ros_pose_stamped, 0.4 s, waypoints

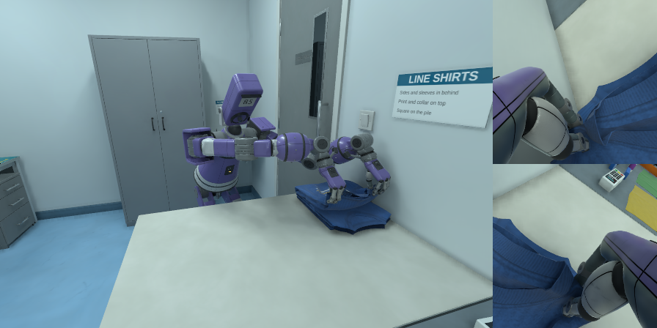R 629 151 910, -12 13 -98, 97 -21 -15, 2, tips 13 33 126, 22 50 126, 3 51 126, -13 48 122. L 688 337 912, -9 18 -98, -98 17 12, 1, tips 16 -33 125, 21 -50 126, 3 -49 126, -12 -47 122. Base. Camera 1156 -604 1334, -80 52 -30, 55 84 -2
right_pose: {position: {x: 0.6292, y: 0.1514, z: 0.9105}, orientation: {x: -0.777, y: -0.623, z: 0.009, w: 0.089}}
right_gripper: {position: 0.0025}
right_thumb: {thumb_x: 0.0131, thumb_y: 0.0334, thumb_z: 0.1258}
right_index: {index_x: 0.0217, index_y: 0.0502, index_z: 0.1257}
right_middle: {middle_x: 0.0027, middle_y: 0.0515, middle_z: 0.1257}
right_ring: {ring_x: -0.0130, ring_y: 0.0483, ring_z: 0.1218}
left_pose: {position: {x: 0.6882, y: 0.3368, z: 0.9122}, orientation: {x: -0.637, y: 0.763, z: 0.101, w: 0.024}}
left_gripper: {position: 0.0012}
left_thumb: {thumb_x: 0.0163, thumb_y: -0.0330, thumb_z: 0.1253}
left_index: {index_x: 0.0213, index_y: -0.0498, index_z: 0.1255}
left_middle: {middle_x: 0.0029, middle_y: -0.0486, middle_z: 0.1259}
left_ring: {ring_x: -0.0123, ring_y: -0.0474, ring_z: 0.1219}
base: {forward: 0.0000, left: 0.0000, turn_left: 0.000}

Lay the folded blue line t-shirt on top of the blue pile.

right_pose: {position: {x: 0.6454, y: 0.1480, z: 0.8872}, orientation: {x: -0.791, y: -0.603, z: 0.018, w: 0.105}}
right_gripper: {position: 0.0000}
right_thumb: {thumb_x: 0.0205, thumb_y: 0.0779, thumb_z: 0.1031}
right_index: {index_x: 0.0186, index_y: 0.0256, index_z: 0.1133}
right_middle: {middle_x: 0.0047, middle_y: 0.0387, middle_z: 0.1189}
right_ring: {ring_x: -0.0126, ring_y: 0.0471, ring_z: 0.1211}
left_pose: {position: {x: 0.7034, y: 0.3333, z: 0.8891}, orientation: {x: -0.609, y: 0.784, z: 0.118, w: 0.003}}
left_gripper: {position: 0.0000}
left_thumb: {thumb_x: 0.0199, thumb_y: -0.0751, thumb_z: 0.1041}
left_index: {index_x: 0.0181, index_y: -0.0262, index_z: 0.1136}
left_middle: {middle_x: 0.0048, middle_y: -0.0364, middle_z: 0.1191}
left_ring: {ring_x: -0.0121, ring_y: -0.0464, ring_z: 0.1214}
base: {forward: 0.0000, left: -0.0001, turn_left: 0.000}
